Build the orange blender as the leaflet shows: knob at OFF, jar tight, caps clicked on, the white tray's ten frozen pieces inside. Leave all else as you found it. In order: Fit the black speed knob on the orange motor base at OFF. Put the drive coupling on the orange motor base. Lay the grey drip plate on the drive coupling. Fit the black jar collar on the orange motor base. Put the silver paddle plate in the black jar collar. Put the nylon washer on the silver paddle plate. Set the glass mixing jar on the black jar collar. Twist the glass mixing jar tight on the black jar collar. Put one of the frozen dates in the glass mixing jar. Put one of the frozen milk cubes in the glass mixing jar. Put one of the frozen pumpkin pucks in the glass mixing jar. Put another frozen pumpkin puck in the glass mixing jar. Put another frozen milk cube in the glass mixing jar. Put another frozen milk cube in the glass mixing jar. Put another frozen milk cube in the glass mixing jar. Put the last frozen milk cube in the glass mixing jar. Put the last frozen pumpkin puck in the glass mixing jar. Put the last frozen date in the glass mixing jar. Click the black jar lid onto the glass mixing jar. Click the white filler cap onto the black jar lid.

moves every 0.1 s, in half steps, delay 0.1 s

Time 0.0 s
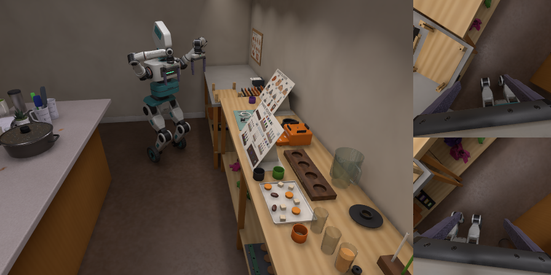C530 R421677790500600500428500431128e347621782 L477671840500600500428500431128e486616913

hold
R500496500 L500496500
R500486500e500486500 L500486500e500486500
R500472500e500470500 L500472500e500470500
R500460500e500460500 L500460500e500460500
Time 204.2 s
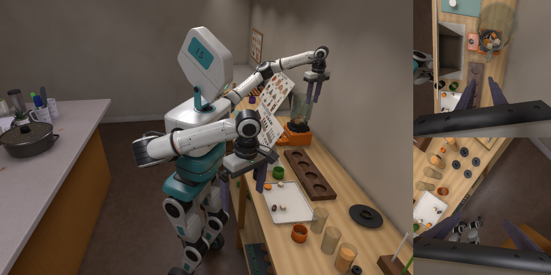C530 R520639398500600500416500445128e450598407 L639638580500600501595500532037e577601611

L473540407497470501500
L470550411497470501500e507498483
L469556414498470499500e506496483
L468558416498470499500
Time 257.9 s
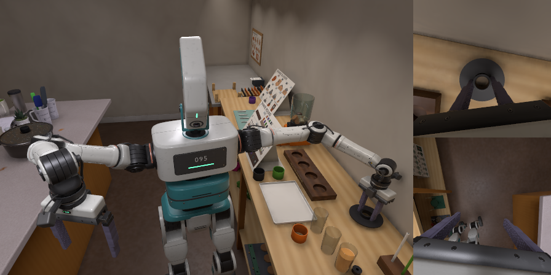C530 R417639357500600500402500519128e373598412 L671722453500600500540500408051e615640502

L490434486
L481418473
L476412465500502500500
L471412459
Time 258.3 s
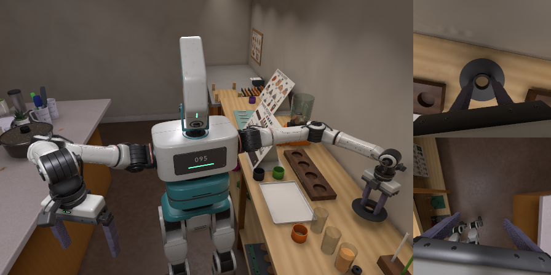C530 R417639357500600500402500519128e373598412 L668706449500600499540499408051e615640503

L471414459502502501500
L471414459
L471414459500502500500
L471414459
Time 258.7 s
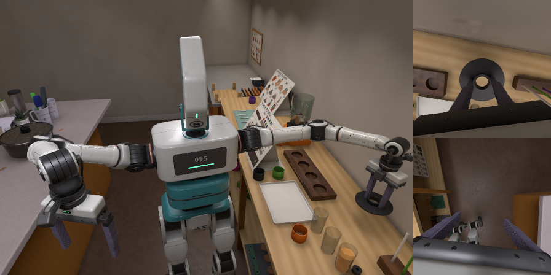C530 R417639357500600500402500519128e373598412 L662687440500600500539500408051e616636499

L471414459500502500500
L473414460500504500500
L473414460e496452459
L471414459
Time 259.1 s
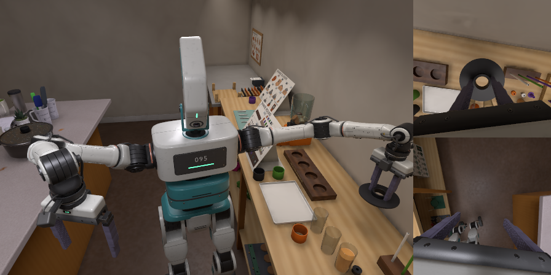C530 R417639357500600500402500519128e373598412 L656668432501600499536499407051e616629491

L471412459500502500500
L471414459e483434455
L473416460500502500500e474420458
L474418462e468422456
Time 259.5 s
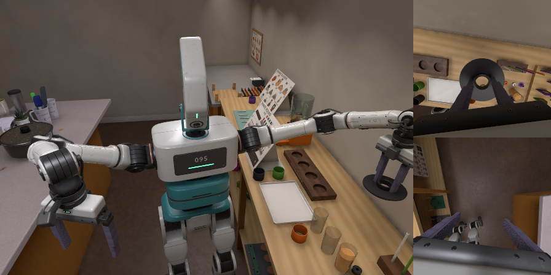C530 R417639357500600500402500519128e373598412 L650652424500600500535500406051e614617481

L478434470e470440463
L486454479500502500500e476458471
L495476490e486478485
L499494497
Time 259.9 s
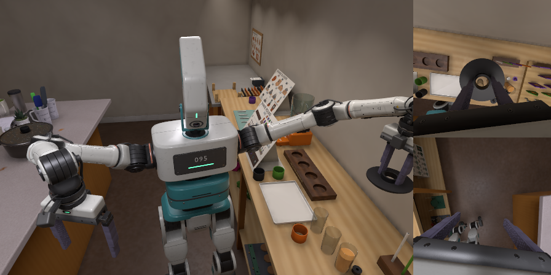C530 R417639357500600500402500519128e373597412 L646636417500600499534499406051e607603473

hold
hold
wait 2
B498500500
B494500498
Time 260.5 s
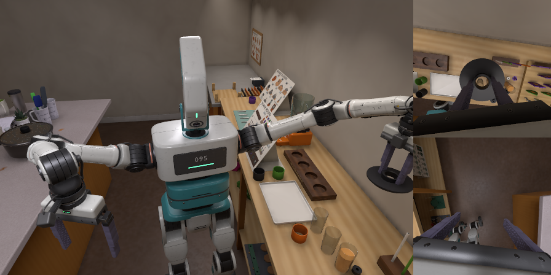C530 R417639357500600500402500519128e373597412 L646636417500600499534499406051e607602472

B488500497
B480500495
B473500493
B467500492
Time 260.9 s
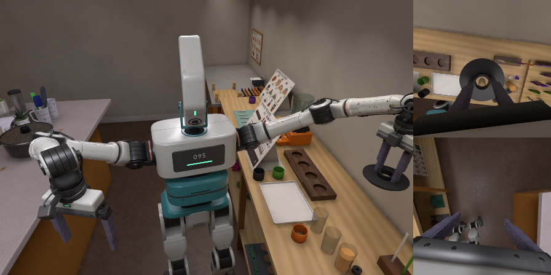C530 R414639364500600500402500520128e371597418 L643636421500600500533500406051e606602476

B462500491
B456501489
B451501487
B446501486
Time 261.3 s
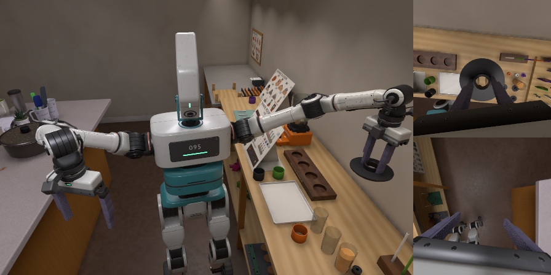C530 R406639383500600500403500523128e365597437 L637636433500600500530500405051e602602488

B442501486
B438501485
B435501483
B433501483
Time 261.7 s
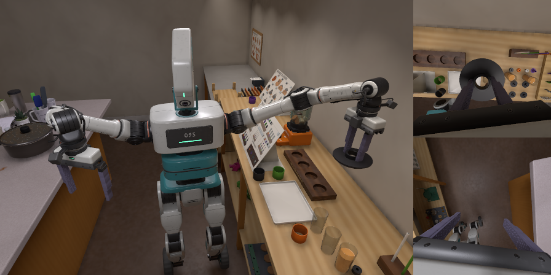C530 R397639408500600500404500527128e358597467 L630636449500600500527500404051e596602508

B431501483
B429501482
B428501481
B428501482
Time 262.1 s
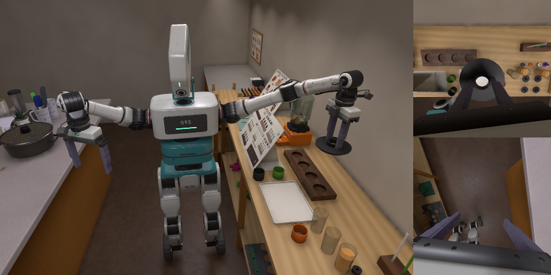C530 R387639442500600500405500532128e351597503 L621636470500600500521500402051e591602531

B429501482
B430501482
B432501483
B435501484
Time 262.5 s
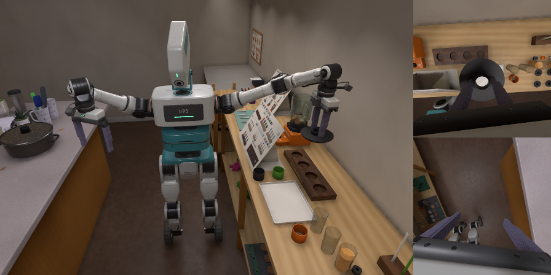C530 R377639483500600500407500538128e345597541 L613636496500600500515500401051e586602555

B438501484
B441501485
B445501486
B450501488
